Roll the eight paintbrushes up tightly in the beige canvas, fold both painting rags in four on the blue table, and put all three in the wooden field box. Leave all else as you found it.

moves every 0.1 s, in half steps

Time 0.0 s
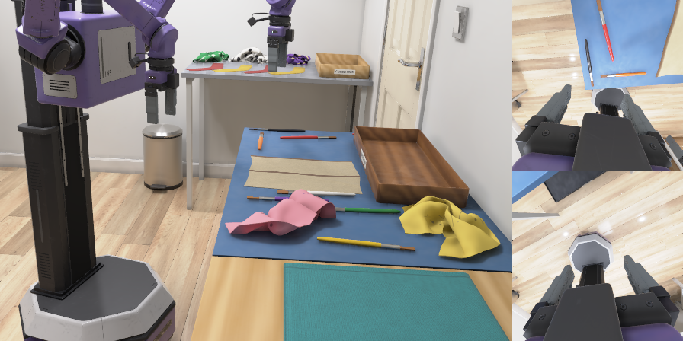C519 R439590611500600500470500405094e387488563 L518565687500600500469500405094e443484714

hold
B500500497
B502500488
B503500474
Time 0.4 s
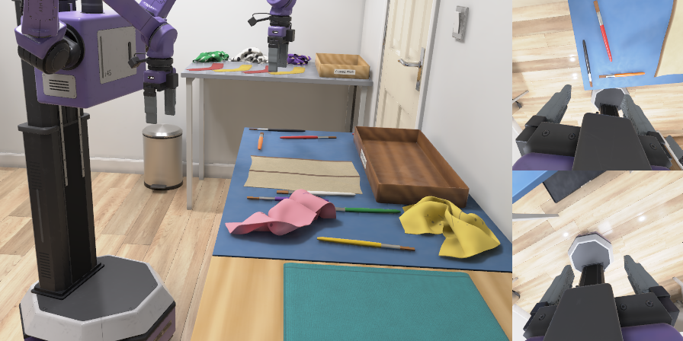C519 R438590610500600500468500405094e386488563 L519565686500600500468500405094e444484713

B505500461
R499500496 L500500494 B506500450
B507500441
L499500496 B508499432
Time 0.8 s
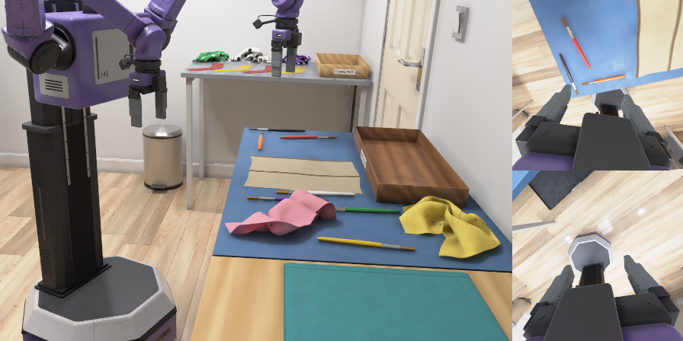C519 R432590600500600500456500410094e374488561 L522565664500600500455500411094e452484702

B509499426
B510499423
L500500497 B510499421
B510499421
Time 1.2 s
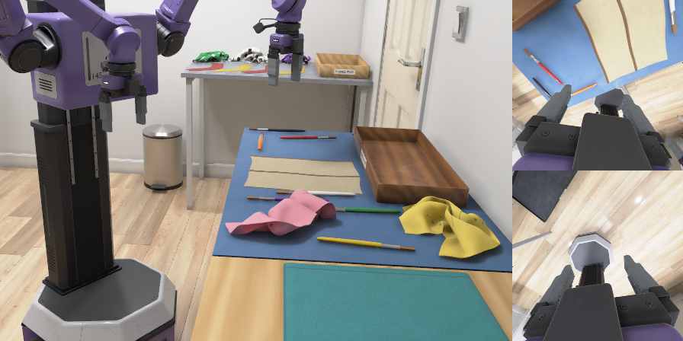C519 R417590584500600500435500424094e354488561 L520565623500600500434500425094e461484680

B509499423
B509499428
R498500501 B508499434
B507500443
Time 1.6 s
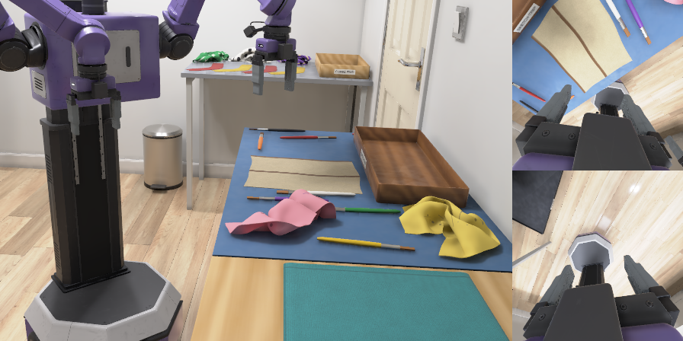C519 R402590575500600500421500439094e335488565 L511565591500600500420500440094e465484659

L500500503 B506500454
L501500504 B505500465
B503500477
L503500503 B501500489
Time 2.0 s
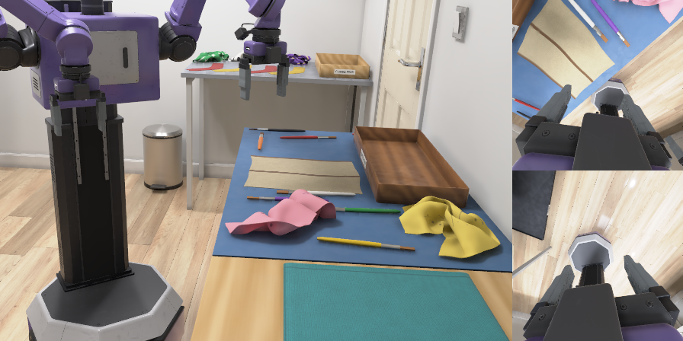C519 R395590571500600500415500447094e326488568 L505566578500600500415500447094e466484648

R504500502 L502498506 B506500497
B517500500
B530500501
L505506490 B542500501
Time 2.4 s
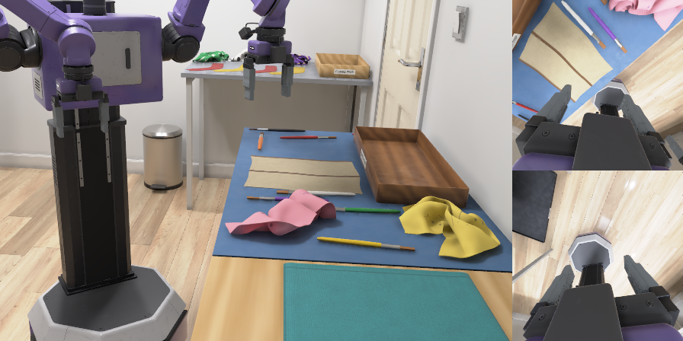C519 R400589565500600499415500447094e329488563 L510565572500600500415500447094e469484642

B552500501
B559500501
R500500500 B564500500
B566500500
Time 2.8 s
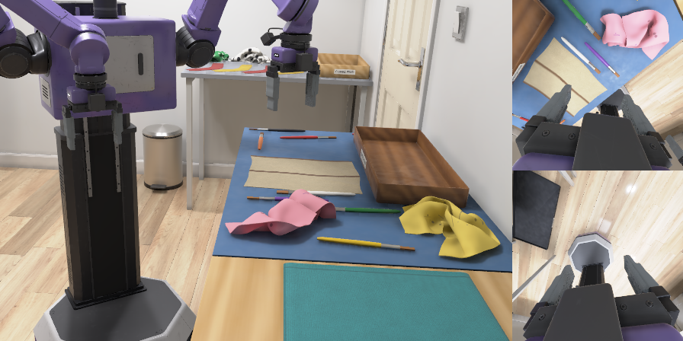C519 R413590543500600500415500447094e342488543 L523565550500600500415500447094e481484622

B565500500
B561500500
B554500500
B544500500
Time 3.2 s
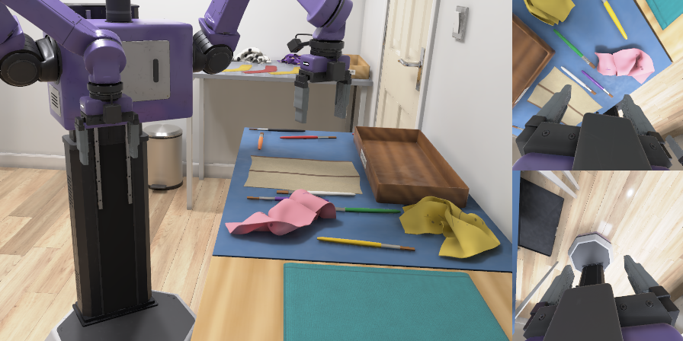C519 R426590521500600500415500447094e355488521 L536566528500600500415500447094e495484600

B533500500
B520500500
hold
B501500506
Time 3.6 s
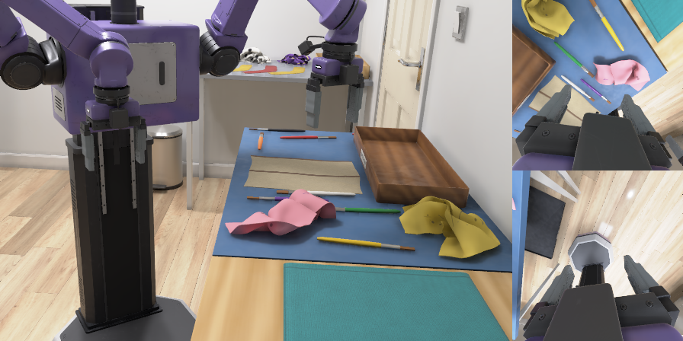C519 R430590515500600500415500447094e360488513 L540566523500600500415500447094e500484592

B501500515
B502500526
L504504499 B503500535
B504500544
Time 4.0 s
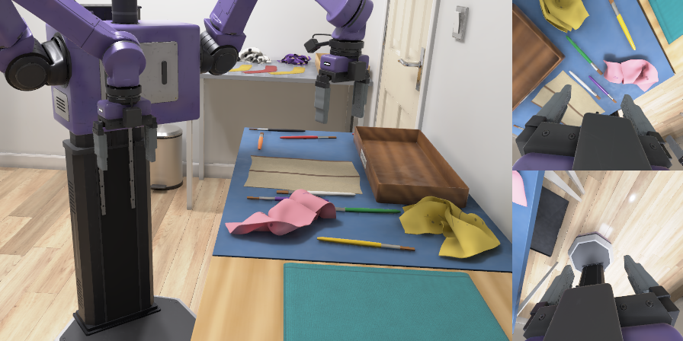C519 R438590517500600500420500440094e366488509 L547566533500600500420500441094e501484597

L503500503 B504500552
R501498502 L501498504 B505500560
B505500567
B506500573
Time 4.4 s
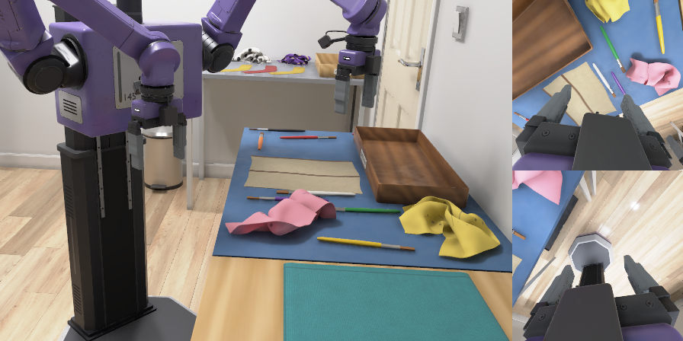C519 R454590521500600500432500427094e385488501 L558565557500600500432500427094e502484611

B507501577
B507501580
L500500503 B507501583
B507501584
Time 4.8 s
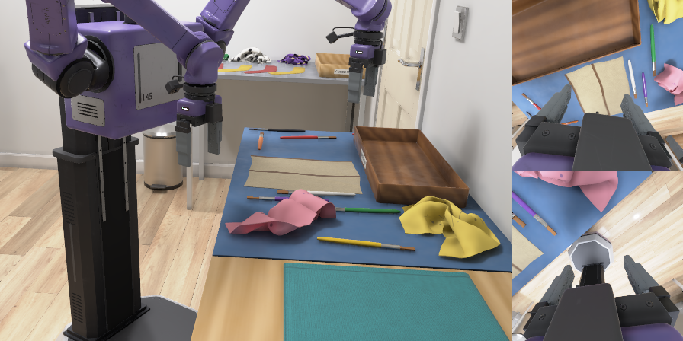C519 R474590531500600500451500413094e411488495 L567565590500600500451500413094e500484629

B507501584
B507501583
B507501580
R498500501 B507501576
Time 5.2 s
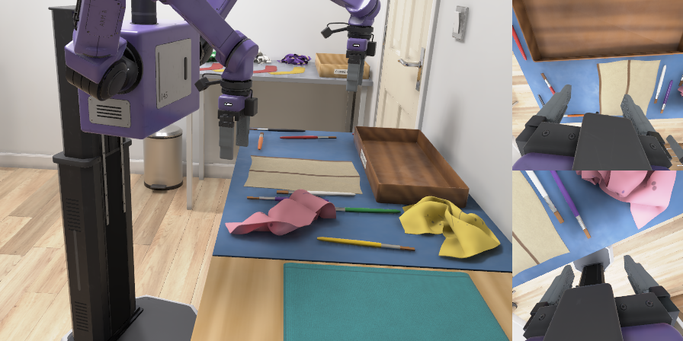C519 R492590545500600500473500404094e439488495 L568566625500600500473500404094e493484647

B506501571
B505500566
L499498498 B505500559
B505500552
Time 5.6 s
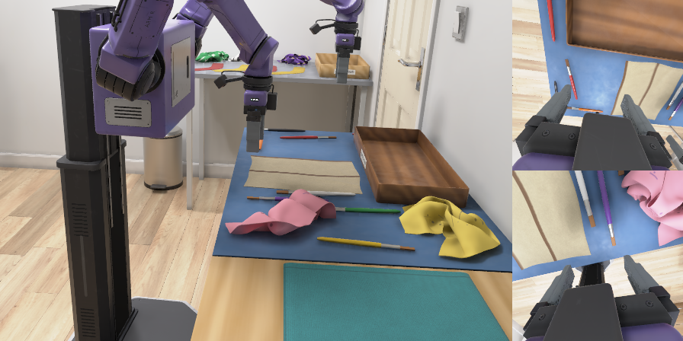C519 R502590558500600500490500401094e461488501 L563565649500600500489500401094e485484660

B504500543
R500500497 L503500497 B502500534
L500500497 B502500524
B501500515
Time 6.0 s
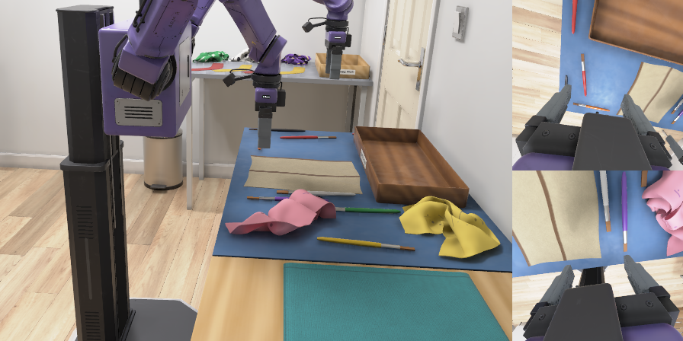C519 R507590567500600500501500400094e472488505 L559565664500600500500500400094e479484666

L500500494
L502500496
hold
hold
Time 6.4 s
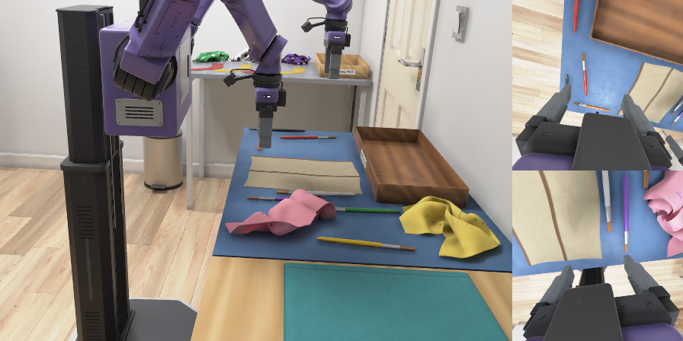C519 R507590567500600500501500400094e473488506 L558565664500600500501500400094e479484666

hold
R511500498500500500495 L497512503500498500492
R526502496500500500484 L492526507500494500482
R546506489500502500500 L483548514500492500500
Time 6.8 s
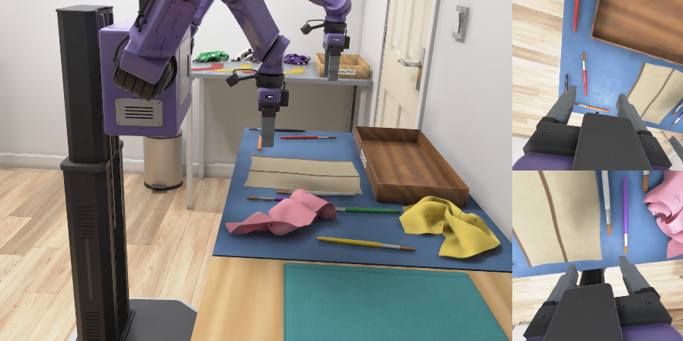C519 R510590566500600500501500400078e474488506 L558568665500600500502500400076e479484666

R563510485500502500490 L477566523500490500491
R574514478e534524497 L470578529500490500500
R577518476500502500491e537528497 L467582529500490500493
R577524473e539530496 L465582530500490500500
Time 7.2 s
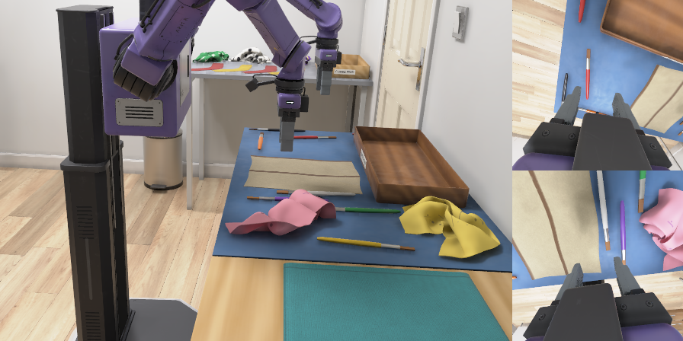C519 R522592563500600500500500400059e479492506 L553581669500600500508500400060e479485668

R576528471500502500489e538530498 L467582529500492500492
R572536470499502498500e538532501 L468584528500492500500
R567542471499502498489 L470586526500492500492
R559552473 L474588522500492500500
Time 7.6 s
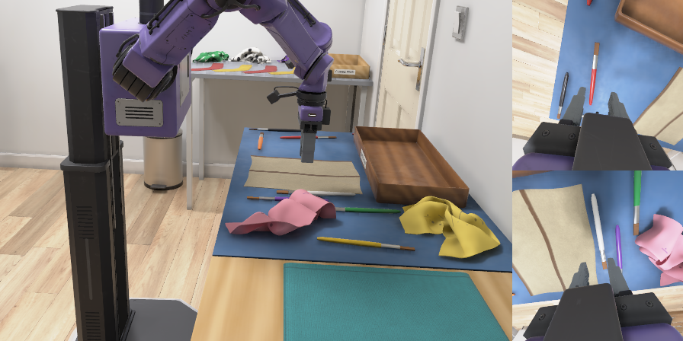C519 R534598558499600500499500400037e486497506 L547595674500600500513500401044e482487670

R550556478502502499495 L479584518500492500496
R532554485502502499500 L486570512500492500500
R519542491 L492552507
R506526498 L497528503
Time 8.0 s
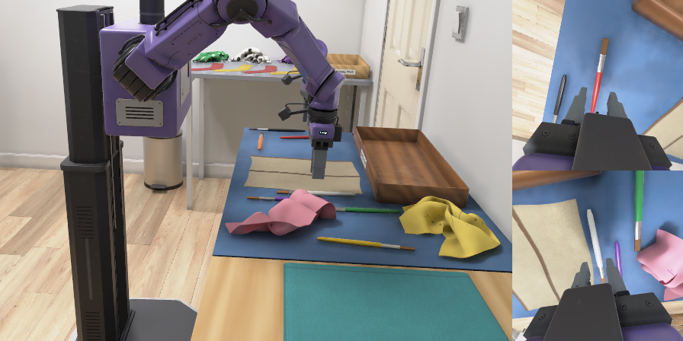C519 R539607556499600500498500400032e492502507 L545607676499600500517500401040e487491671

L498512501
hold
hold
hold
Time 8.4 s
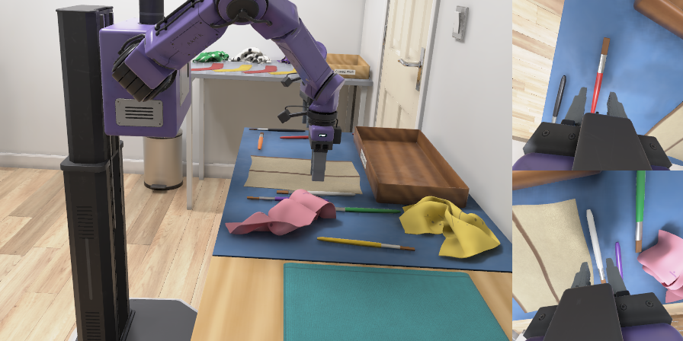C519 R539608556500600500498500400032e492503507 L545608676500600500517500401040e488492671

R502512499 L500512500500500500497
R502524499500500500496e511514501 L499526498500500500496
R502538499e518520503 L499540498
R503544497e520522504 L500546497
